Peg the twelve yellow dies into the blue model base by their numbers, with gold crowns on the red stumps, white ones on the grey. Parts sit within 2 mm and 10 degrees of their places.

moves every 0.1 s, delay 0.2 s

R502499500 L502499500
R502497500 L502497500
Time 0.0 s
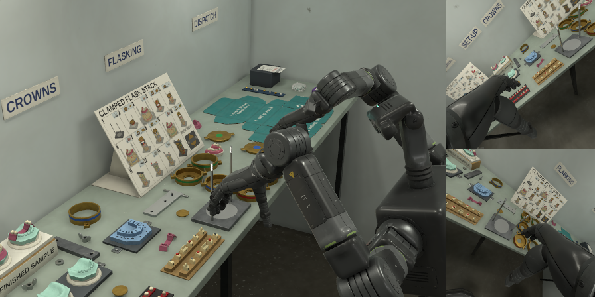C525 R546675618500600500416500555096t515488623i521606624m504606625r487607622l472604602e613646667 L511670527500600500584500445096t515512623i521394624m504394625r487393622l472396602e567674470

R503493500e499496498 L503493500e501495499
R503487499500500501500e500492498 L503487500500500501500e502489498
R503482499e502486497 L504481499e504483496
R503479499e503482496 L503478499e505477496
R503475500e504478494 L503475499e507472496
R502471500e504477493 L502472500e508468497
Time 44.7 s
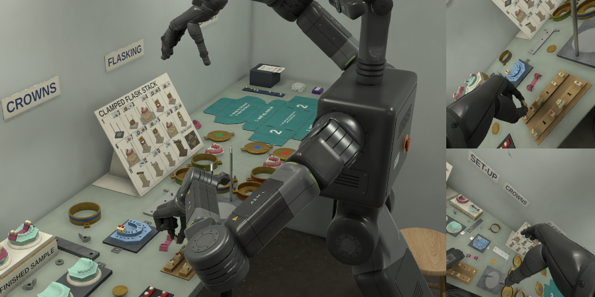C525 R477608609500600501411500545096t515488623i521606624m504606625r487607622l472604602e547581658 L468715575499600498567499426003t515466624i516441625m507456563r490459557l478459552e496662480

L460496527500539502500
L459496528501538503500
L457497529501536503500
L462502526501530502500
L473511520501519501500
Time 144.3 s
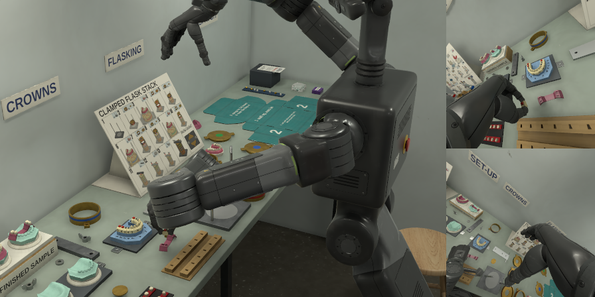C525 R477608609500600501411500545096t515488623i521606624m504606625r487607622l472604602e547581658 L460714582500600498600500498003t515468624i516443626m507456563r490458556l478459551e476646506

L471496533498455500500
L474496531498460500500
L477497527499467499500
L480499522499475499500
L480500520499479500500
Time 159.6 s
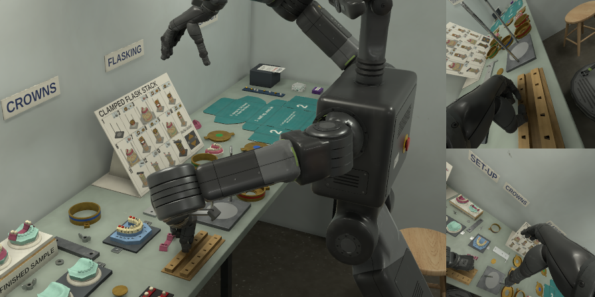C525 R477608609500600500411500545096t515488623i521606624m504604625r487606622l472604602e547581658 L477733586501600500485500401004t517467606i518440608m506457574r490460566l478461560e478640500

Ri498500500m502476459r505465447l506452454 Li499497502
Rr502491467
hold
Rr500501497l500501493
R502500503t500504501i499496501r500500498l500501496 L501500500
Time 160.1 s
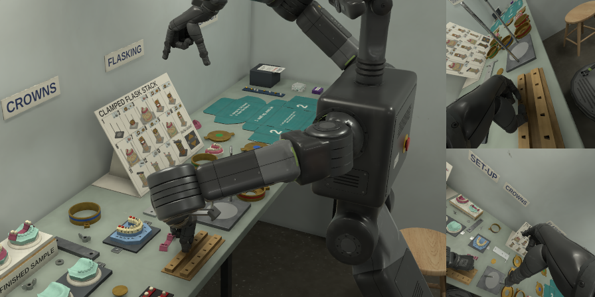C525 R477608609500600500411500545072t515488623i516605624m506544576r490540570l479538568e547581658 L477733586501600500485500401004t517467606i518440608m506457574r490460566l478461560e478640500

R505503507t500510501i499490501 L501495500i499497502
R509507515t500511501i500489501 L501486499
R516513525500501500500t500512500i500487497 L500471499
R523519537499503500500t500511495i500487489 L498458493500496500500i500501499e507476480
R530527549499506500500t500512488i501486483 L493449478500486500500i500502498
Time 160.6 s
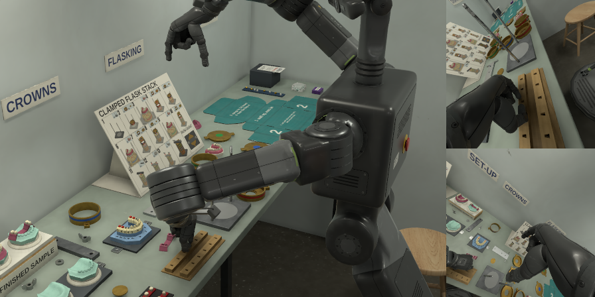C525 R478609611500600501411500545058t515497624i515596625m506543575r490540566l478539560e548582661 L477731586501600500485500401005t517467606i517437609m506457574r490460566l478461560e478639499

R534531557499509501500t500512483i501490486 L487448461500474500500e531481444
R535532558499513501500t501509486i501497492e520514529 L482456447499462500500e546500433
R535533558498516501500t500505493i500498498 L477465437499453500500i500501500
R536533560497519502500t500502499m500500499 L473471431499447500500
R537536563497521502500t500501499 L472475430500446500500
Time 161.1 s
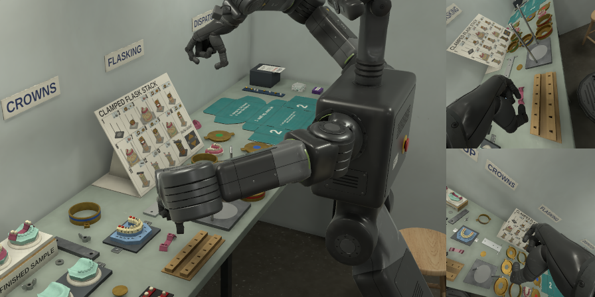C525 R491622635499600499417500555030t516515609i516577608m506543575r490540566l478539560e560589683 L472709573500600500515500401005t517468606i518438608m506457574r490460566l478461560e489631479

R537536565497523502500 L472475431499445500500
R537536565498523502500 L472476430499446500500
R536536563498523503500 L473476430499448500500
R536535562499523503500m500500501 L474478433499455500500
R536535563499523503500e554529516 L476480441499468499500
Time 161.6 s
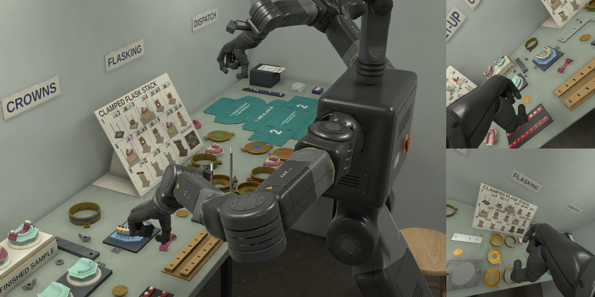C525 R509640664494600495441500581027t516518606i516576608m506544574r490540566l478539560e582603702 L458696539500600500587500451004t517467606i518439608m506457574r490460566l478461560e514633457

R536535562499522503500 L481485454499482499500
R535535562499522503500 L487490469499492500500e513505496
R536536562499523503500 L493494481499497500500
R536536562500523503500 L497497492
R536536562500523504500
